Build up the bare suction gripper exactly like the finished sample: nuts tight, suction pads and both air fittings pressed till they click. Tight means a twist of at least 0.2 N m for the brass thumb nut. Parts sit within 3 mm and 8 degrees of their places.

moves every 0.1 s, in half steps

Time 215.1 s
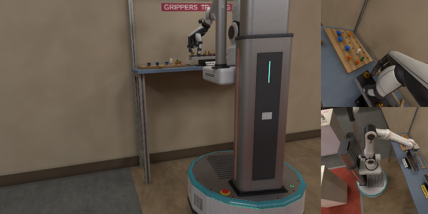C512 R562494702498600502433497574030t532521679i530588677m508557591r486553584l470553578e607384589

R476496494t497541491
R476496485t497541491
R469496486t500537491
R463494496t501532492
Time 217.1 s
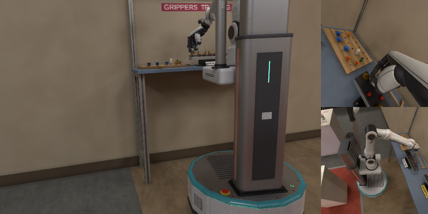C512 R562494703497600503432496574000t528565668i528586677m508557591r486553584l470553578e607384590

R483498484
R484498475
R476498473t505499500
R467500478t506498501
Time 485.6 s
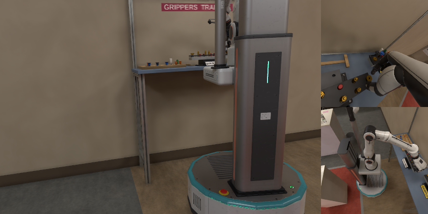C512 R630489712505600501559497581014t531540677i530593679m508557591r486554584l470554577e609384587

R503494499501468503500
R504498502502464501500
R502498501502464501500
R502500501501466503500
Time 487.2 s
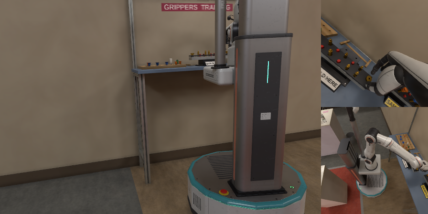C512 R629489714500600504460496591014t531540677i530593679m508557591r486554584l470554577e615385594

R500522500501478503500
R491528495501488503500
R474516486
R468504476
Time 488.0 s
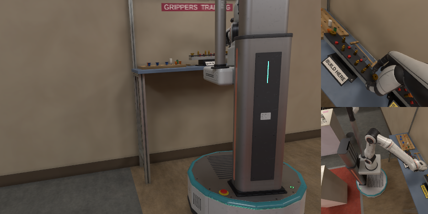C512 R627493709498600504450495586014t531540677i530593679m508557591r486554584l470554577e616386594

R528498520i500500499
R537500515
R539500503i499497498
R531500501i498492498
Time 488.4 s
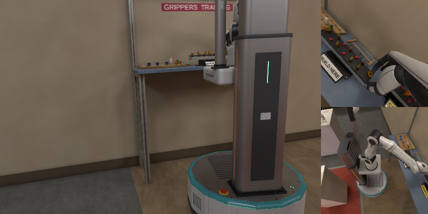C512 R634493713498600504450495586016t531540677i530598679m508557591r486554584l470554577e619387598

R513498518i498488497
R490496536i499489498
R478496538i501500501
R474496523i501505502
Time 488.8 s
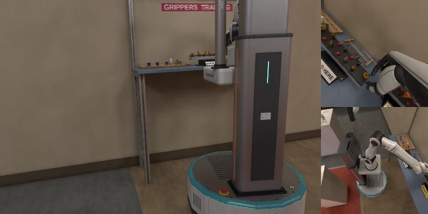C512 R633493719498600504450496586010t531540677i529586676m508557591r486554584l470554577e620388603

R478498499i501507502
R477498483
R473498479t502501499
R466498482t507503499
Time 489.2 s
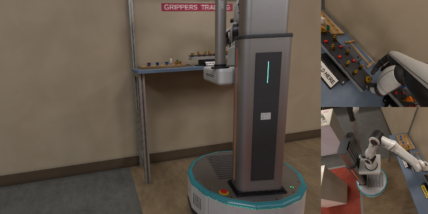C512 R629493717498600504450496586017t526536678i530593678m508557591r486554584l470554577e618387600

R461498493t510508498
R467498494t509515496
R489498478t506519495
R504500466t499507499
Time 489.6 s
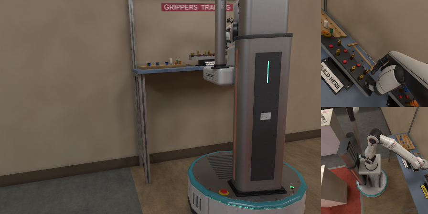C512 R623493715498600504450496586006t536548674i530593678m508557591r486554584l470554577e616386597

R506500476t496495502
R502500492t494490503
Rt496492502
Rt498495501
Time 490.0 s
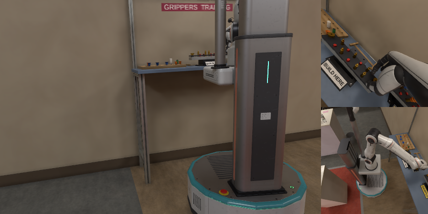C512 R624493712498600504450495586011t532542677i530593678m508557591r486554584l470554577e615386595

Rt499496501
hold
hold
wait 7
R512500486
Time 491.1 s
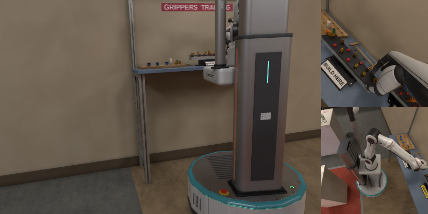C512 R624493711498600504450495586015t531538677i530593678m508557591r486554584l470554577e616386595

R523500478
R524500490
R520498509
R526498519
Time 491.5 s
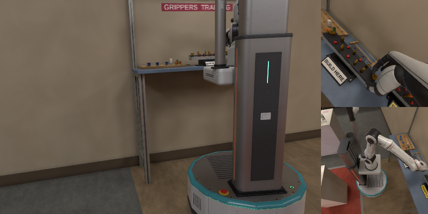C512 R628493711497600504450495586017t531538677i530596679m508557591r486554584l470554577e616386595

R534498518i500498499
R537500506i499494498
R537500499i499490497
R518498512i499486496
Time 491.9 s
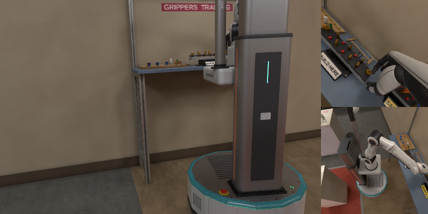C512 R636493713498600504450495586014t531538678i529591677m508557591r486554584l470554577e619387599

R495496531i500486497
R479496539i500498500
R473498529i500507502
R476498507i500510503
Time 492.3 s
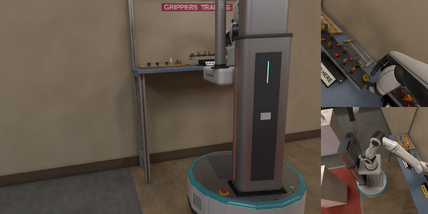C512 R631493720498600503450496586013t531538678i529588677m508557591r486554584l470554577e620388603

R480498487
R476496478t501500499
R468498479t504501498
R462498491t508504498
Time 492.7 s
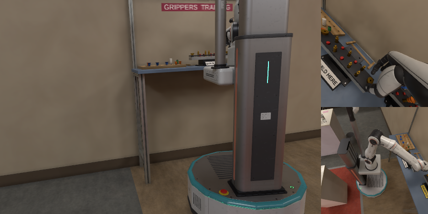C512 R627493716498600504450496586020t529534677i529593678m508557591r486554584l470554577e618387600

R465498497t508509497
R482498483t506514497
R504500463t500510499
R520500458t496499502
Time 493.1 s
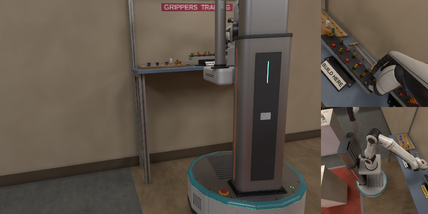C512 R624493712498600504450495586007t535546675i529593678m508557591r486554584l470554577e616386596

R526500468t495494503
R524502490t496493502
R519500510
R525498520t499498500
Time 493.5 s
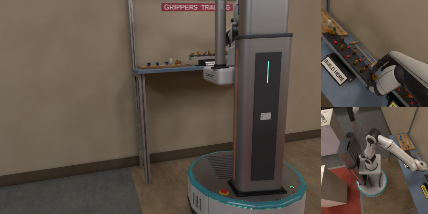C512 R628493711497600504450495586015t531539677i530595679m508557591r486554584l470554577e616386595

R534500518i500499499
R540500505i500495498
R535500498i500492497
R518498512i499487497
